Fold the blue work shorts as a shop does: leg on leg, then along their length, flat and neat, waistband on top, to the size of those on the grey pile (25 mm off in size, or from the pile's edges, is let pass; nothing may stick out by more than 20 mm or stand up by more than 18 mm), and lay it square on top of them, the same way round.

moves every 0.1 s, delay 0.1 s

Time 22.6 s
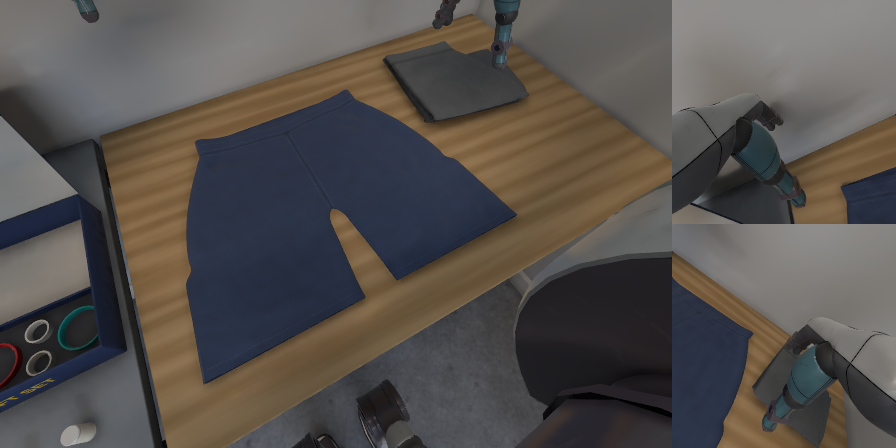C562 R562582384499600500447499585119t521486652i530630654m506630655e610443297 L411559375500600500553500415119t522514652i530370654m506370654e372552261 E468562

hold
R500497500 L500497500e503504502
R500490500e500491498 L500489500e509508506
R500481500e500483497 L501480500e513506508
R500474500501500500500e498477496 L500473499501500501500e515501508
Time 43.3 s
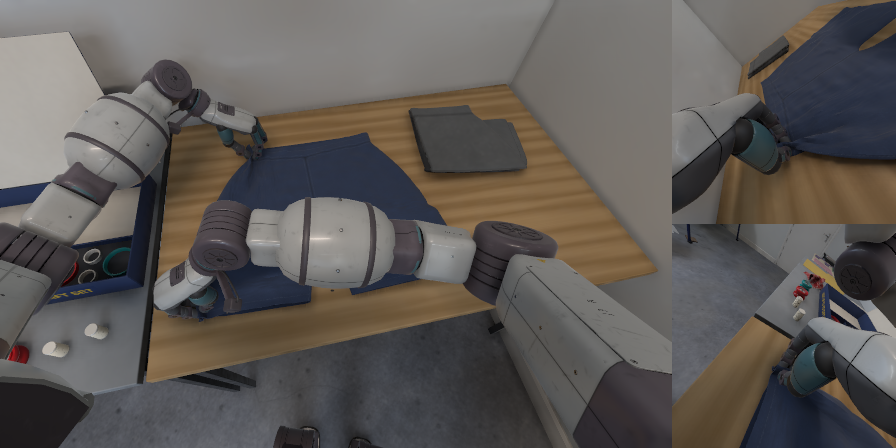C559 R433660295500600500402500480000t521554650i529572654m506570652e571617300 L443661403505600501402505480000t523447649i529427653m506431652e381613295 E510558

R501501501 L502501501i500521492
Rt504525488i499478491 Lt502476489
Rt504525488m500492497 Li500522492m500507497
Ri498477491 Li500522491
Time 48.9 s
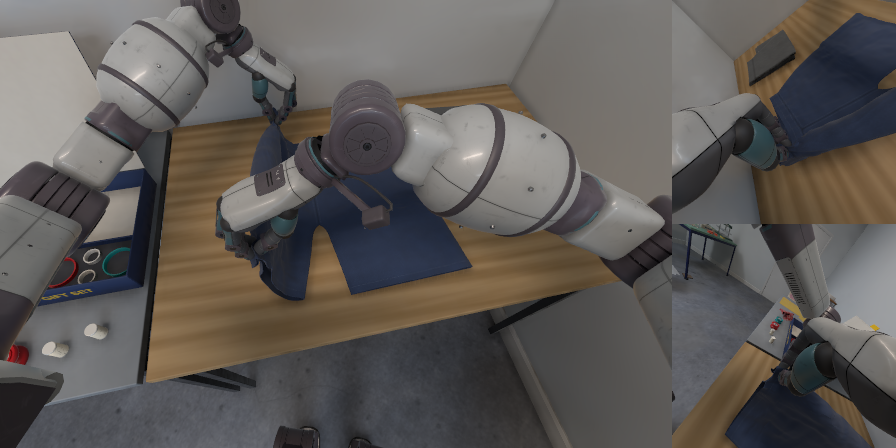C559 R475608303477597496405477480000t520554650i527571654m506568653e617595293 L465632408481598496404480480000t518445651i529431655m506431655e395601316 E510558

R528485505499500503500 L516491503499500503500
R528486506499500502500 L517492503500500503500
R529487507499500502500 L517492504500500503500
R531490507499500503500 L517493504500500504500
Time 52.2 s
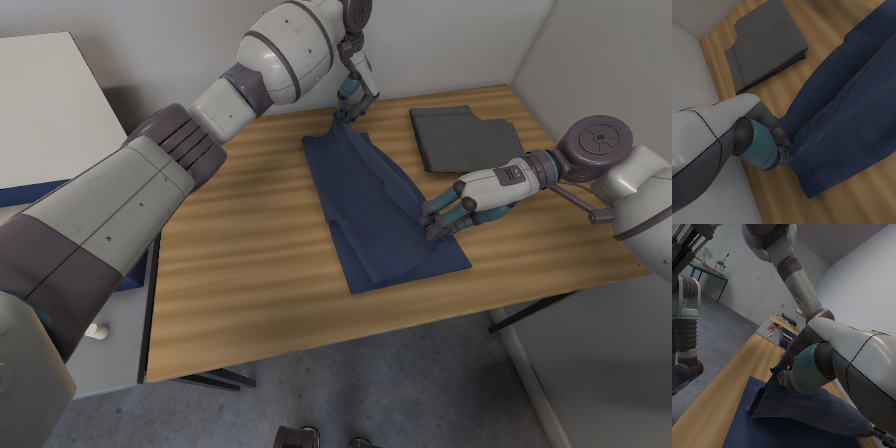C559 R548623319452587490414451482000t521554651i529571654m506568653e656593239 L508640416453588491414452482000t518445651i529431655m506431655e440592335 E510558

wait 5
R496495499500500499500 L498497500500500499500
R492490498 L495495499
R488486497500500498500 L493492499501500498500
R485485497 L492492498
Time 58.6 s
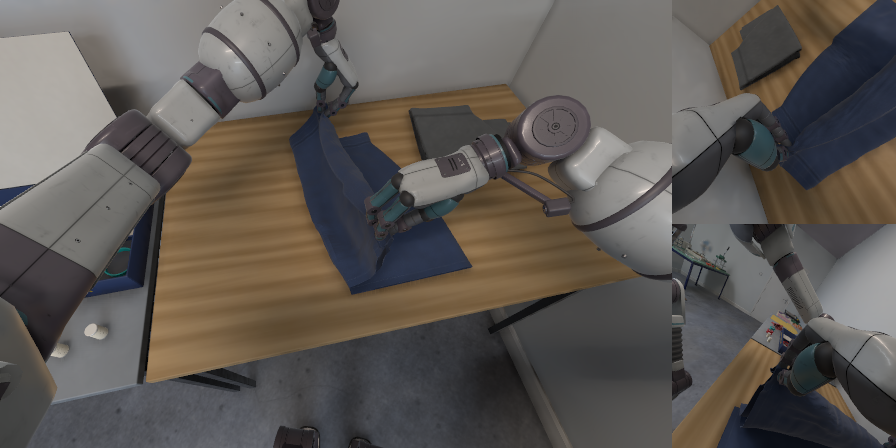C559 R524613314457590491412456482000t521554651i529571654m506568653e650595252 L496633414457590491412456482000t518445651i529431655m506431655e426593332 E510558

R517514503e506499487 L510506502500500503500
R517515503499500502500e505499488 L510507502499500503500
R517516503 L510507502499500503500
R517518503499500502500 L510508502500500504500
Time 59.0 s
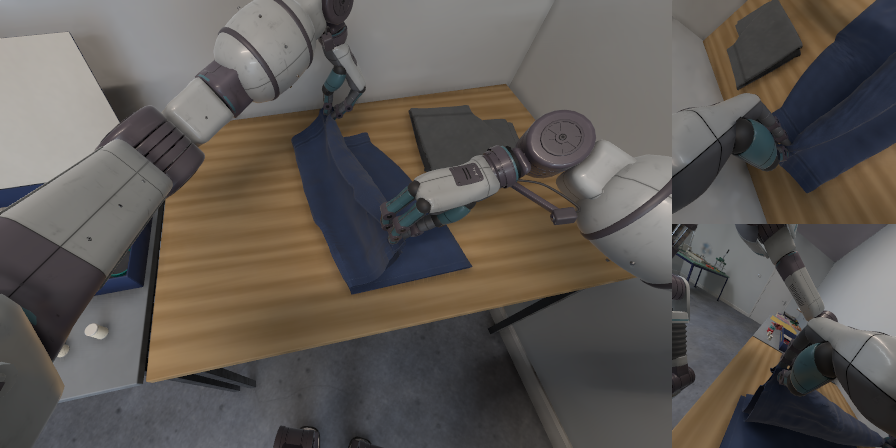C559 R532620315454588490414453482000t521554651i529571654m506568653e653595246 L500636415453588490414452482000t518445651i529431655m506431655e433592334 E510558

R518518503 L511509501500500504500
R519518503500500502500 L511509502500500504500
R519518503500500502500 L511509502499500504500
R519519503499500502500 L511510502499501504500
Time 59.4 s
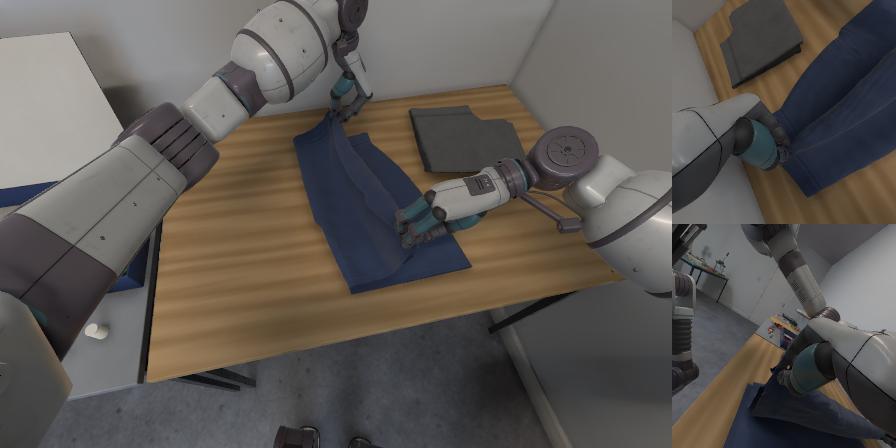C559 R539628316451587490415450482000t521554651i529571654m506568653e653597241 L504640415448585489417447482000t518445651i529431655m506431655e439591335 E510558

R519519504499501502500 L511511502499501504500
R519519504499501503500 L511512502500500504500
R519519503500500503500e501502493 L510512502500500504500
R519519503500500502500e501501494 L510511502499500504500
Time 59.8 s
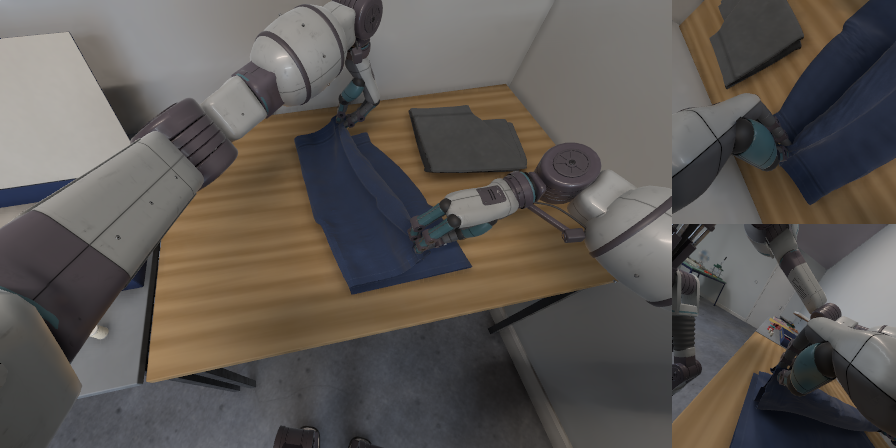C559 R546634318448585489417447483000t521554651i529571654m506568653e653598238 L508644416444582488420443483000t518445651i529431655m506431655e445590336 E510558

R518518503499500502500e500502495 L509511502499500504500
R517518503499500502500e499505496 L510511502500500505500
R516518503499500502500e499505496 L508511502500500505500
R516517502500500502500e498504497 L509510501499500504500
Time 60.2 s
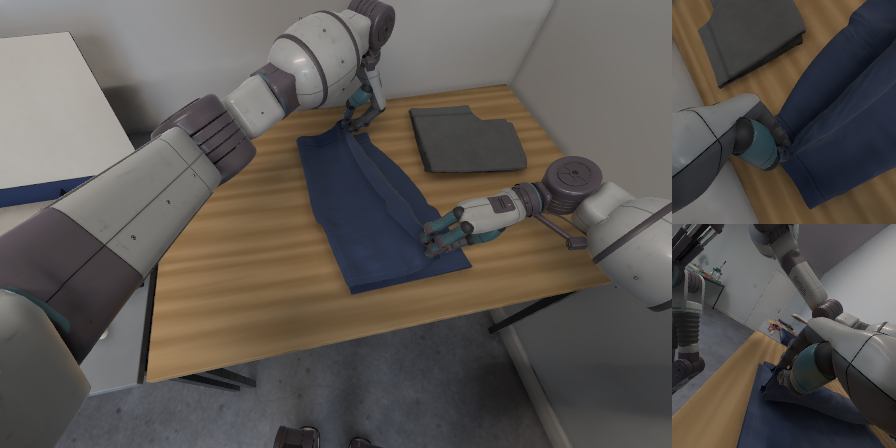C559 R553642319445583488419444484000t521554651i529571654m506568653e653599235 L512648417439578487424437484000t518445651i529431655m506431655e453589337 E510558

R516515503500500502500e498503497 L507508502500500503500
R515516502500500502500e498504498 L507509501500501503500
R513515502499500502500 L506509501500501504500
R513513502 L507507501499500503500
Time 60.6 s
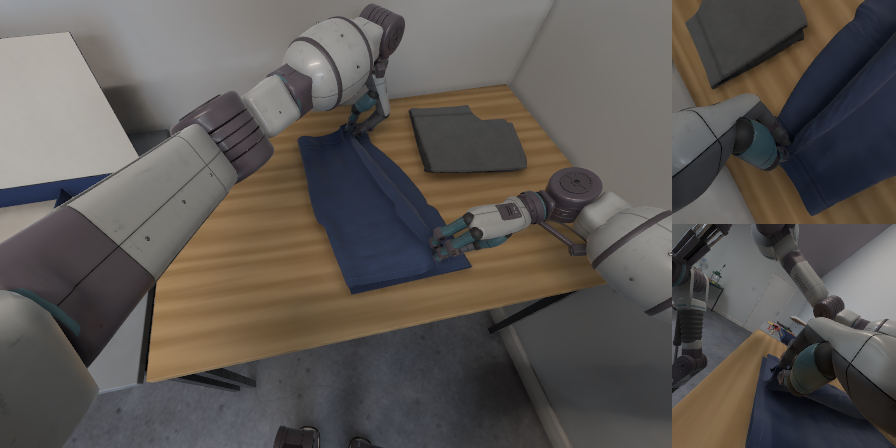C559 R559648321442581488421441484000t521554650i529571654m506569653e653601234 L514652417435575487427434485000t518445651i529431655m506431655e460587337 E510558

R512512502500500501500 L506506502500500503500
R511512501500500501500 L505507501500500503500
R510510501 L504506501500500503500
R509508501500500501500 L504505501
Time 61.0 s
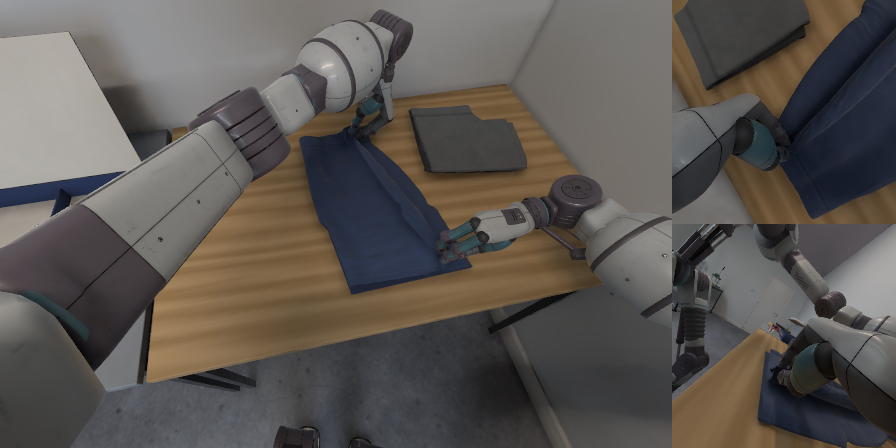C559 R564653321440579487422439484000t521554650i529571654m506569653e651604234 L517655417432571486430430485000t518445651i529431655m506431655e469585336 E510558

R505506500 L502503501500501501500
hold
R500500499
L500499500500500500500
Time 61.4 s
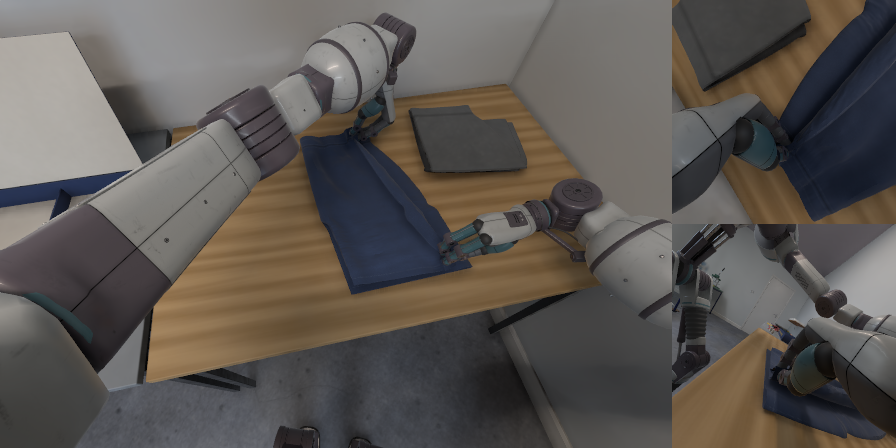C559 R565655322440579488423439484000t521554650i529571654m506569653e651604234 L517656417431571486431429486000t518445651i529431655m506431655e471585336 E510558

hold
hold
hold
hold
hold
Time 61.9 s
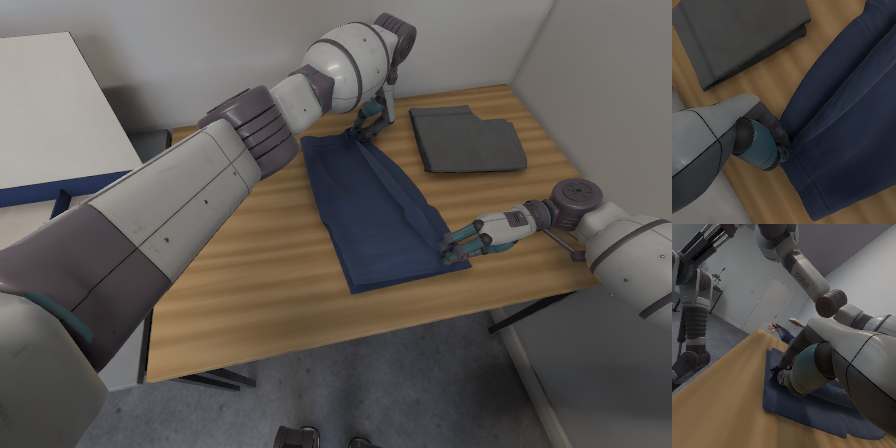C559 R566655322440579488423439484000t521554650i529571654m506569653e651604234 L518656417431571486431429485000t518445651i529431655m506431655e471585336 E510558

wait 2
R502502500 L501500501
R504503500 L501501501
R505504500 L502501501
R504504500 Lt508472487
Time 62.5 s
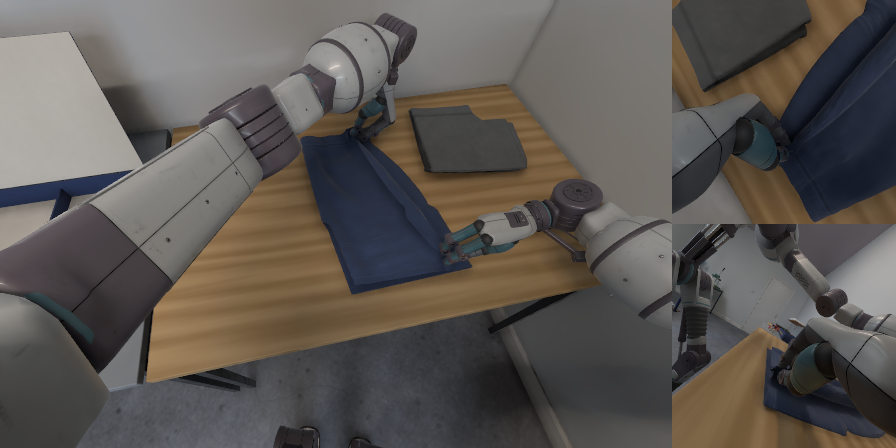C559 R567656322440579488423439484000t521554650i529571654m506569653e651604234 L518656418431571486431429486000t518445651i529431655m506431655e472584336 E510558

R502502500t503518492i500483493m500495497 Lt507481492i500517492m501509495
Rt501503499i500493498m500499500 Lt505496499i501508497m500504498
Rt500488502i500503500m500506501 L499498500t504511502i501497499m500497499
R500498499t500490503i500501500m500503501 L500497500t504510503i501500500m500500499
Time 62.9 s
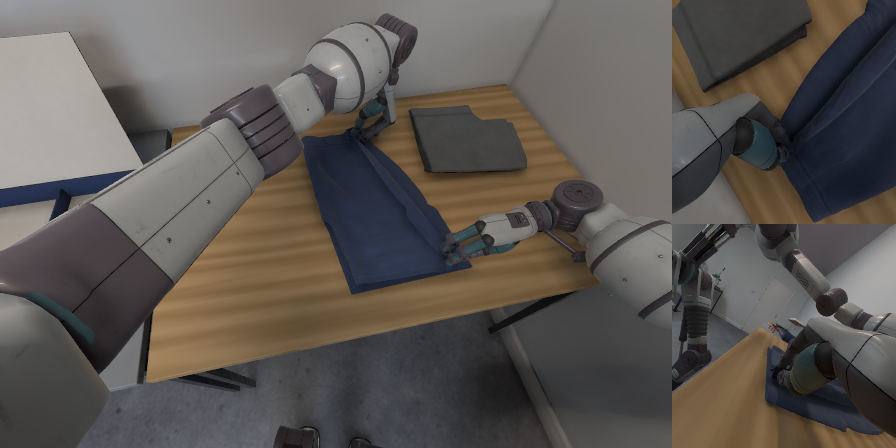C559 R567657322440579488423439484000t521553651i530571654m506570654e651605234 L518656418431571486431429486000t518446651i530430655m505430655e472584336 E510558

Rt501486503i500506501m500506501 L500497500t503512502i500496500m500495500
R500498500t500489501i500508500m500507500 L501498500t501511501i500493500m500493500
Rt500490500i500510500m500510500 L500498500t500510500i500490500m500490500
R500499501 Lt500508500i500490500m500491500
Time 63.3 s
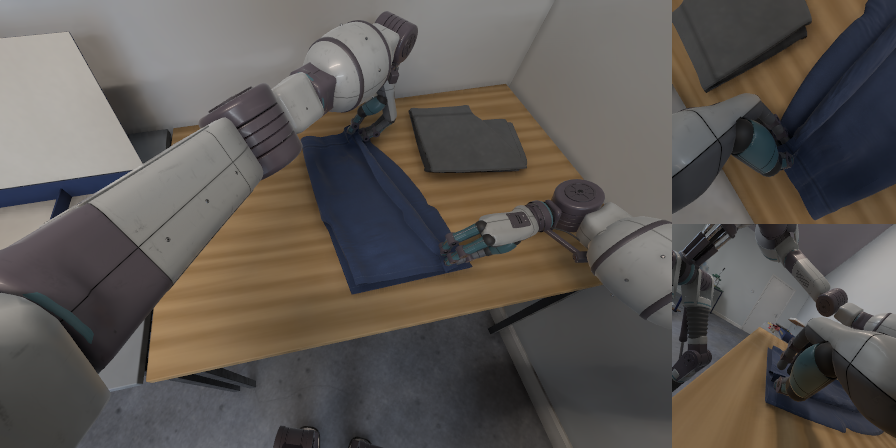C559 R567656322440579488423439484023t521536653i530579654m506579654e651604234 L518655418431571486431429486019t522462653i530423654m506423654e472584336 E510558

L500498500
R501499500 L501499500t500503500i500497500
R503499500500500499500 L503499501500500499500
R505500501500500498500 L506500501500500498500
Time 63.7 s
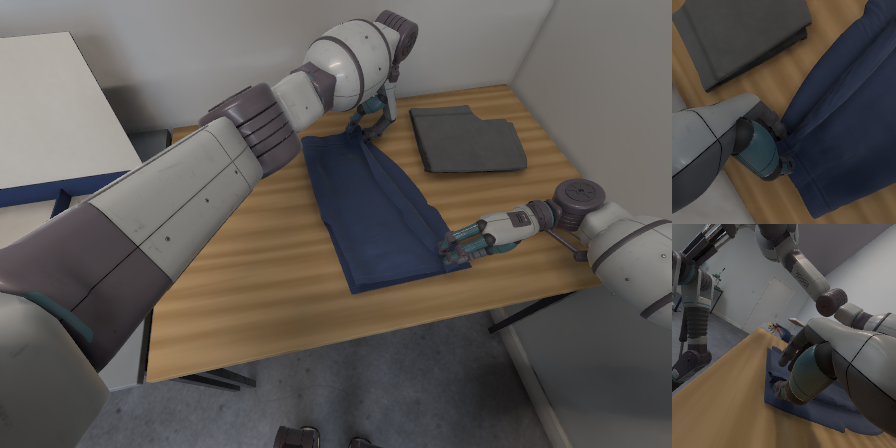C559 R568656322440579488422439484029t521533653i530583654m506583654e651604234 L519654418431571486430430486030t522467653i530417654m505417654e472584336 E510558

R507500502501500497500 L508499501501500496500
R510501502501500496500 L509499502501500494500
R512500502501500494500e506489502 L509499502502500492500
R514499503501500493500 L511499502502500491500
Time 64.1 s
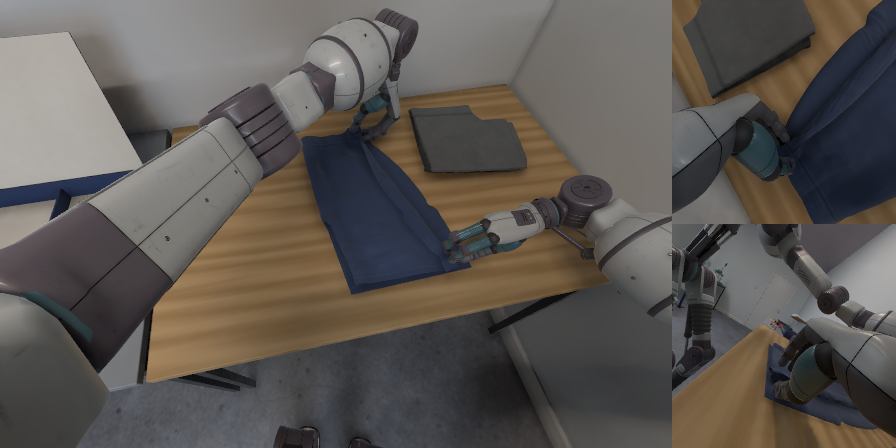C559 R572656323445583488419444483030t521533653i530583654m506583654e653602234 L523654419437576487425435485030t522467653i530417654m505417654e471584336 E510558

R515497503501500493500 L512498502502500490500
R515497503501500493500 L513497503502500490500
R516494503502500492500 L512494503502500490500
R516490504502500492500 L512491503502500490500
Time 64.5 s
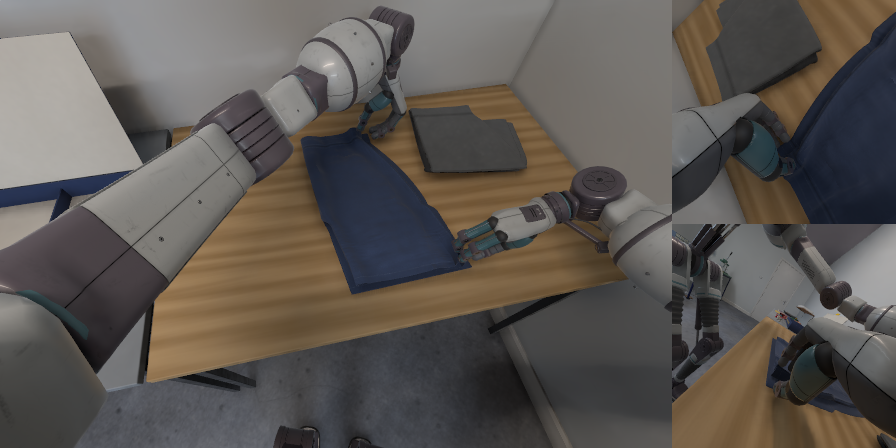C559 R578655324452587490414451483030t521533653i530583654m506583654e654598234 L528654420446584489418445483030t522467653i530417654m505417654e468587336 E510558

R515486503501500493500 L510487502502500490500
R512483503501500493500 L510484502502500490500
R510480502501500493500 L507483501502500490500e483503501
R507479502502499493500 L505482501502500491500e482503501
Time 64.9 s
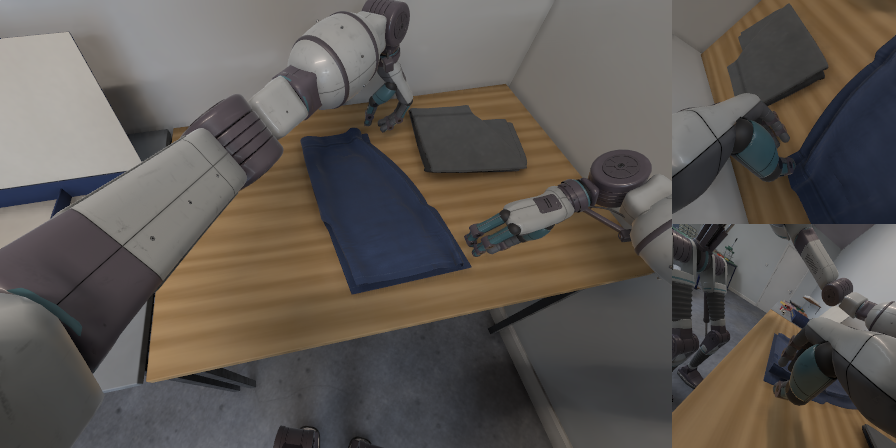C559 R584650326462592492410461482030t521533653i530583654m506583654e657593234 L532648421459591492411458482030t522467653i530417654m505417654e464589336 E510558

R504482501501499494500 L502484501502500492500
R502485501501500495500 L501487500501500493500
R501491500 L501491500500500495500
R500496500500500499500
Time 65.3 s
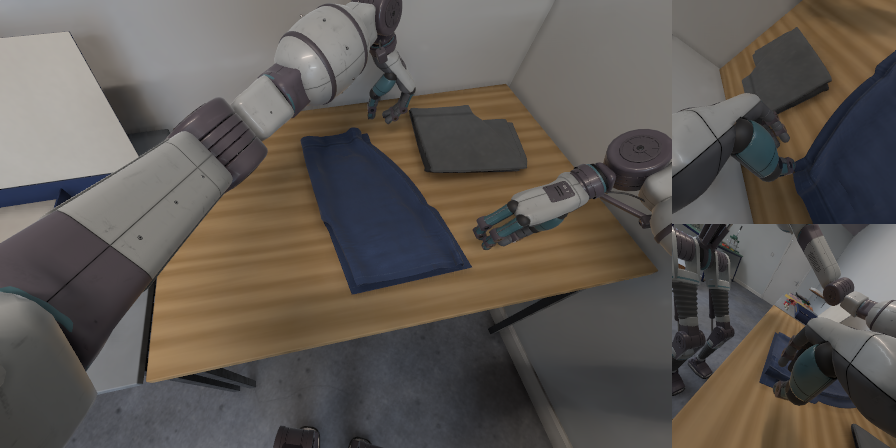C559 R586643326470595494407469481030t521533653i530583654m506583654e660588234 L534642421469595494407468481030t522467653i530417654m505417654e457590336 E510558

hold
hold
R496499500500500498500t500498500i500501500m500501500 L492500499500500499500
R491498499501500496500e502495502 L484499498
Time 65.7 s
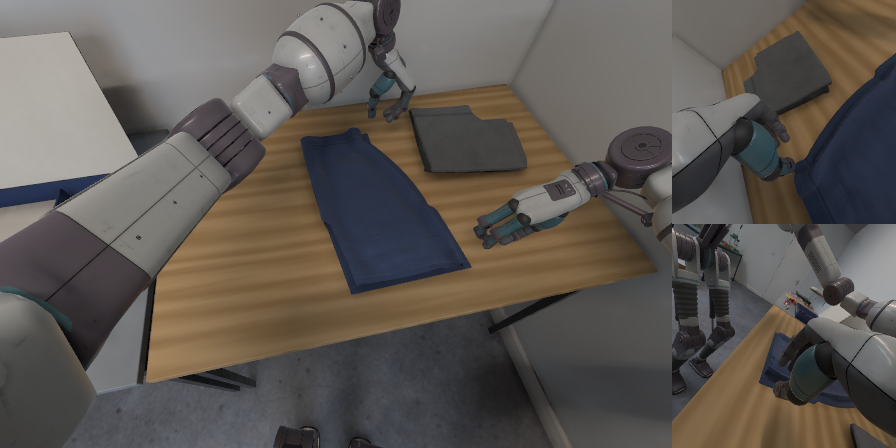C559 R586642326470595494407470481030t521533653i530583654m506583654e660587234 L534642421470595494407469481030t522467653i530417654m505417654e456590336 E510558

R487498499502500495500t500495500i500505500m500504500 L477499497501500498500
R486499498502500494500t500499500i500502500m500501500 L476499496
R486500498501500493500t500496500i500504500m500504500 L474501496500499498500
R486501498501500492500t500499500i500501500m500501500 L475502496500500497500
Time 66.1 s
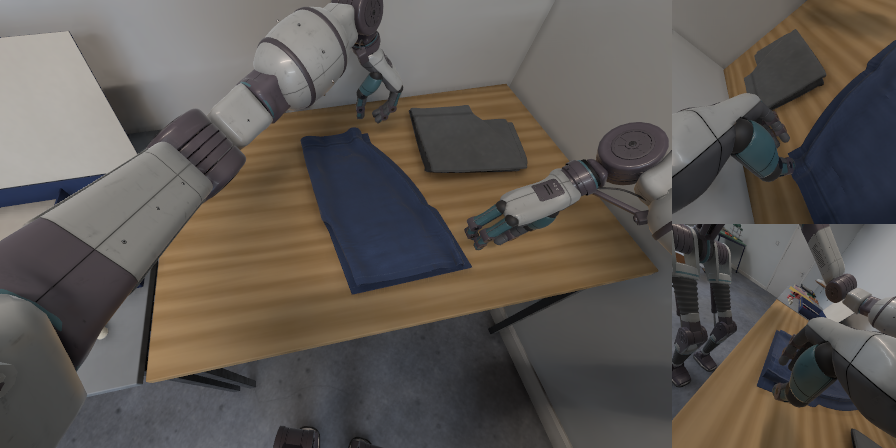C559 R580642325479598496404479480036t521530653i530586655m506586654e661586235 L524641419472596495406472480030t522467653i530417654m505417654e445595334 E510558

R486503498501500491500t500495500i500504500m500505500 L475504497500500497500
R485504499502500491500t501499500i500501500m500501500 L475505497500500497500
R486505499502500491500t501496500i500504500m500504500 L477507497500500497500
R488508498502500491500t500499500i500501500m500501500 L481508497500500497500
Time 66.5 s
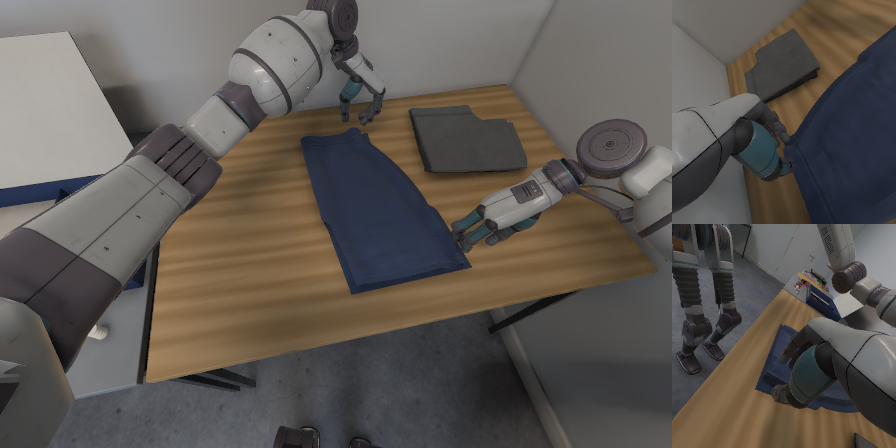C559 R576643325490600498402490480042t521527653i530589655m506589654e660586237 L515643418476597495405476480030t522467653i530417654m505417654e437598331 E510558

R491509498502500492500t500495500i500504500m500504500 L484509497500500497500
R493510499502500492500t500499500i500501500m500501500 L487510498501500497500
R494510499501500493500t500496500i500504500m500504500 L490511498
R495510499501499493500t500499500i500501500m500501500 L493511498500500498500
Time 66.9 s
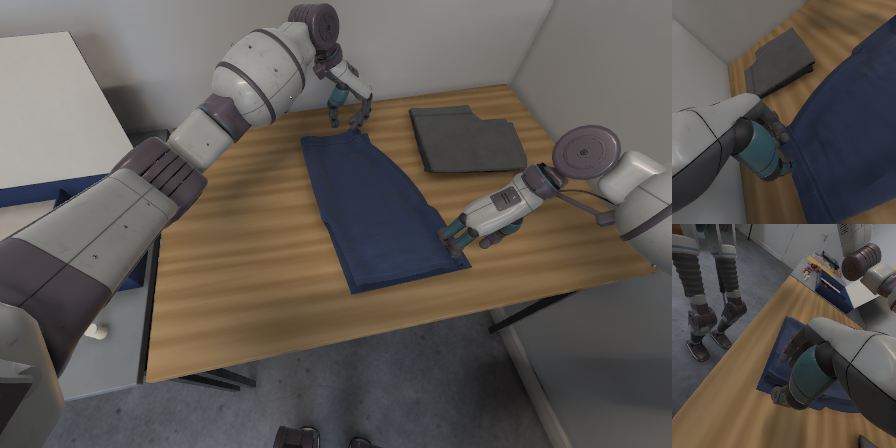C559 R573647324502600501402503480048t521524653i530592655m506592654e658587240 L509647417480598496404480480030t522467653i530417654m505417654e430602328 E510558

R496509499501499494500t500496500i500504500m500504500 L495510499500500498500
R498509500501500495500t500494500i500505500m500505500 L496510500500500498500
R500511500i500505500m500505500 L499511500
R503513500e500500499 L501512500
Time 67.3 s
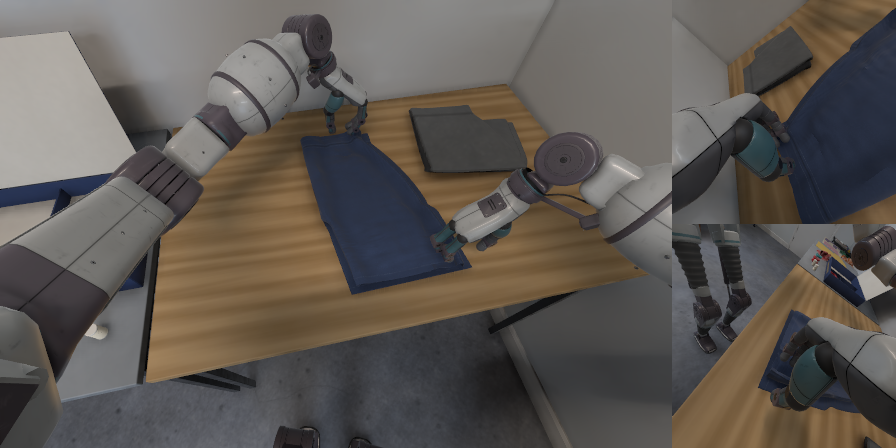C559 R572651324510599502403511480058t521519653i530597655m506597655e657588243 L507651417483598496404483480030t522467653i530417654m505417654e428605326 E510558

R505513500 L504513500
R506510501 L506510502
R507508501 L507508502
R509506502 L508506502
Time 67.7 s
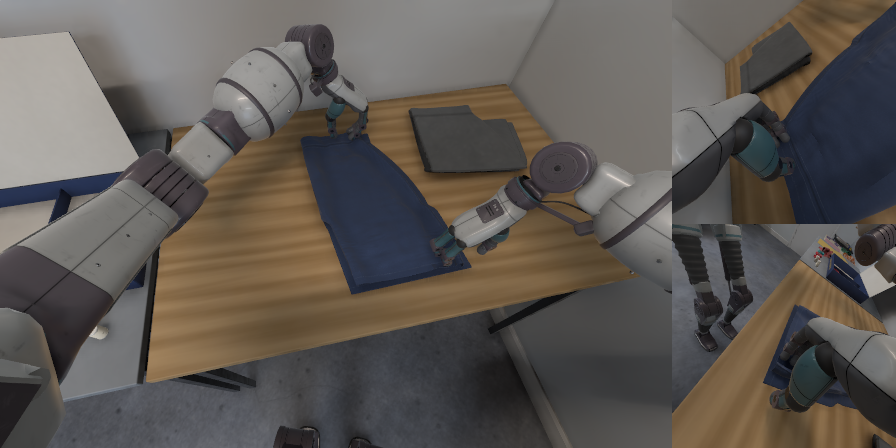C559 R574656324510599502403510480062t521517653i530599655m506599655e657589242 L509656417483598496404483480030t522467653i530417654m505417654e430606326 E510558

R511503503 L509505501
R511502502 L510505501
R512501502 L510503502
R512502502 L510503502
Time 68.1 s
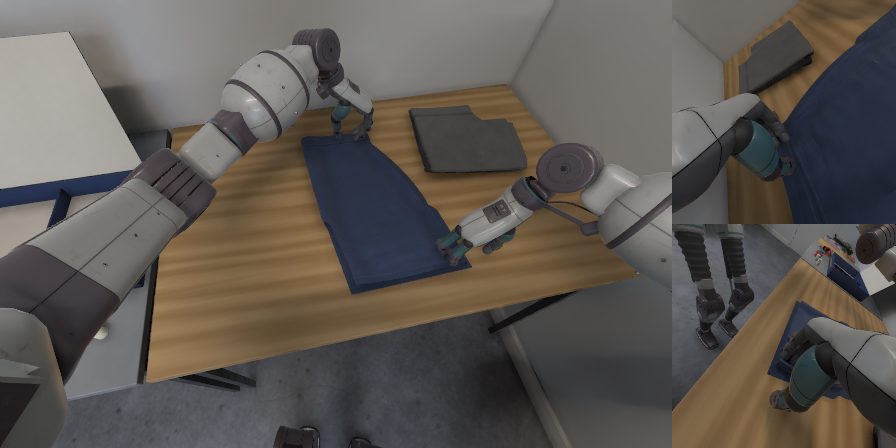C559 R578657326510599502403510480062t521517653i530599655m506599655e658588241 L513658418483598496404482480030t522467653i530417654m505417654e434606326 E510558

R512501503 L509503502
R512501503 L508502502
R511501502 L507502502
R510502502 L506502501
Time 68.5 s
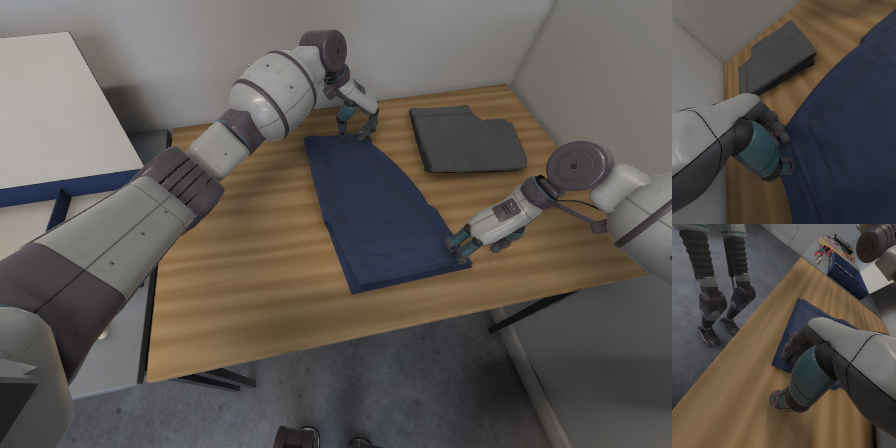C559 R583657327510599502403510480062t521517653i530599655m506599655e658587240 L516659419483598496404483480030t522467653i530417654m505417654e437606327 E510558

R508502501
R506501501 L502500501m501499501
R504498501 L501497501
R504493501 L502492500i499499501
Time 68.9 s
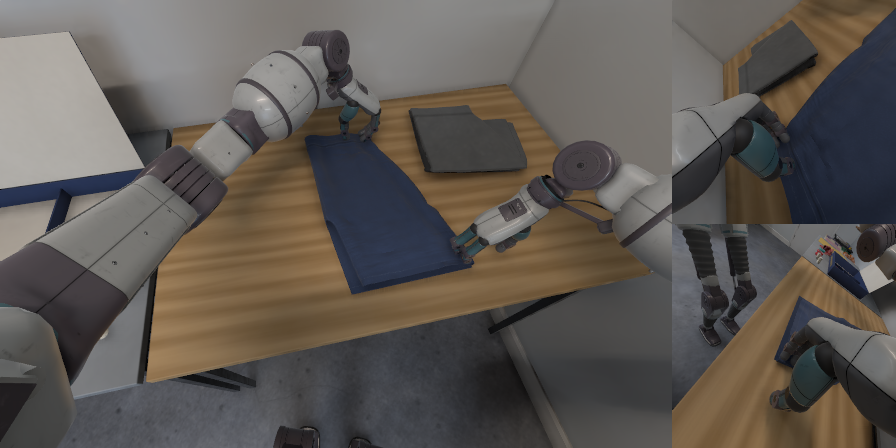C559 R586658327510599502403510480062t521517653i530599655m506600655e659587239 L517659419483598496404483480030t522467653i530418654m506417655e438606327 E510558

R504487501 L502486500m500499500
R503482501 L501481500
R502477501 L500475500
R501474500 L499472500i501500500e493489506
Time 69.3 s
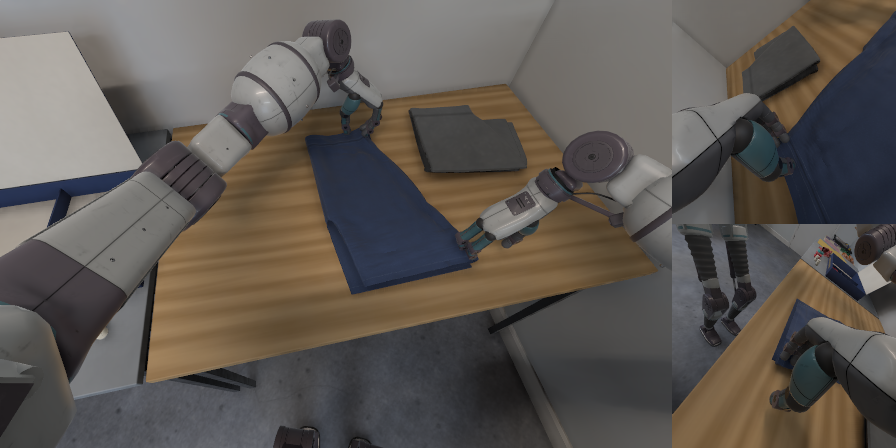C559 R587652327510599502403510480062t521517653i530599655m506600655e660585239 L518653419483598496404483480031t522467653i529417655m506416655e438604328 E510558

R500474500m501499500 L498472500
R499477500e503489502 L496476499m500501500
R499485501 L497486499
Rm499500500
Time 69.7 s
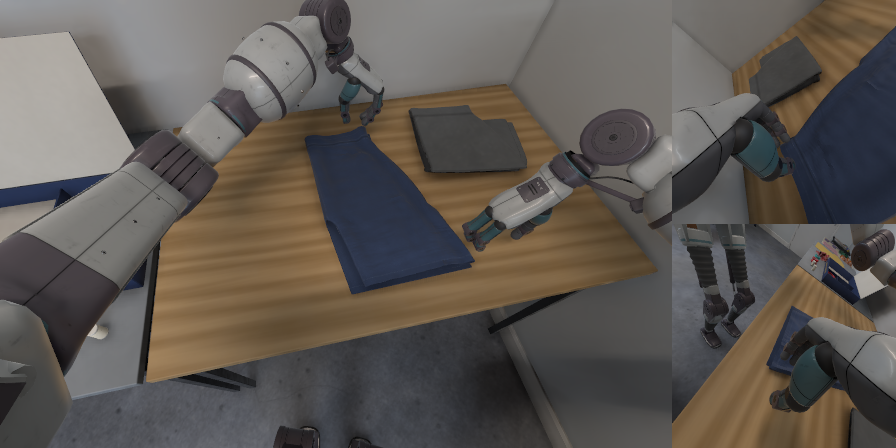C559 R587642328510599502403511480062t521517653i530599655m506599655e661582239 L517642419483598496404483480030t522467653i530417655m506417655e435601330 E510558

hold
hold
hold
hold
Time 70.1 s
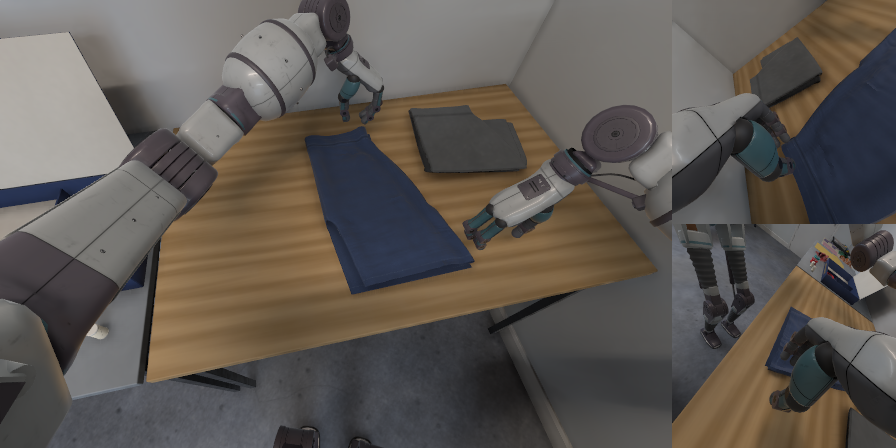C559 R587642328510599502403511480062t521517653i530599655m505599655e661581239 L517642419483598496404483480030t522467653i530417655m506417655e435600330 E510558

R499499502501502500500t500504500i500496500m500496500 L499498496501497500500t500503500i500497499m500497500
R498498505501505500500i500498500m500499500 L498497492501494499500t500506500i500494499m500493500
R496497506500507500500t501515498i500491499m501495499 L497497489501493499500t500508500i500492500m500491500
R495496507500507501500t500502500i500498500m500498500 L496498488501492499500t500501500i500499500m500499500
